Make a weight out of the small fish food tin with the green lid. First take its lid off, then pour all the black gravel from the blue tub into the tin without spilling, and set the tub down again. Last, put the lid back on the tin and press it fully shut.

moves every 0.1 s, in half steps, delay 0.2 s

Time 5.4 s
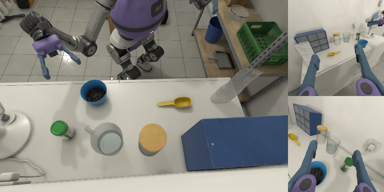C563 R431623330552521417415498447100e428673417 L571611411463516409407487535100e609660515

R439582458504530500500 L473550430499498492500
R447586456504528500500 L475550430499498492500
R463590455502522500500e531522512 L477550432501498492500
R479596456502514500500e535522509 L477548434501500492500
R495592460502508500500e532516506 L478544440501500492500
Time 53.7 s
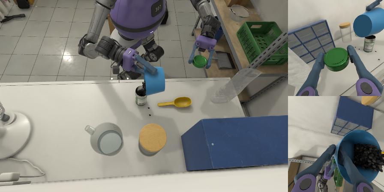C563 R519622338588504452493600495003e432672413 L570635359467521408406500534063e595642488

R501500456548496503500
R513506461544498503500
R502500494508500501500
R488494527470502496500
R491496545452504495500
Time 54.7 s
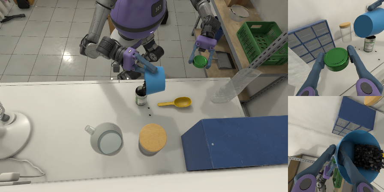C563 R518622334588511454492599510003e432670409 L569635359467521408406500534063e595642488

R502500494508500501500
R488494527470504498500
R491496545452504495500
R503496540456504495500
R502498506492500497500
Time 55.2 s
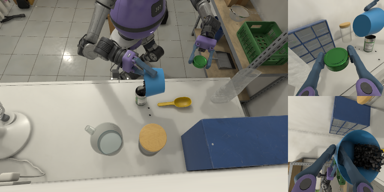C563 R518622337588507453493600502003e432671410 L569635359467521408406500534063e595642488

R494500472530496502500
R501502456548496503500
R513504461544498503500
R503500492508500501500
R486494527470502498500
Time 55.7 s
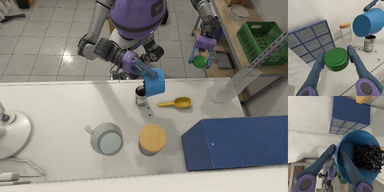C563 R519623331589517457492597522003e433665403 L570635359467521408406500534063e595642488

R491496545452504495500
R505498542456504495500
R501500508492502497500
R494498472530498502500
R501500454548494503500
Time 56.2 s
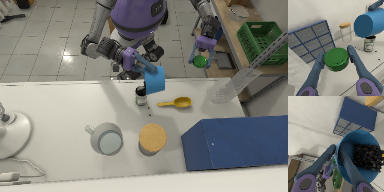C563 R518622338587503452495600497003e433673413 L570635359467521408406500534063e595642488

R513504461544496503500
R502500494508500501500
R488496527468504498500
R489496545452506495500
R501498540458504495500
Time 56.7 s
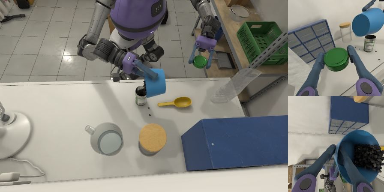C563 R518622334588511454493599512003e433669407 L569635359467521408406500534063e595642488

R506498506492500499500
R502498474526496502500
R498498476526496502500
hold
hold
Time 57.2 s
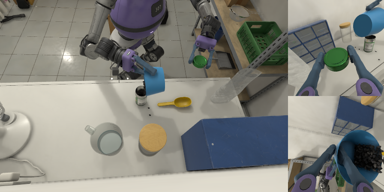C563 R518622335588509454494600508003e433670409 L569635359467521408406500534063e595642488

hold
hold
hold
hold
hold
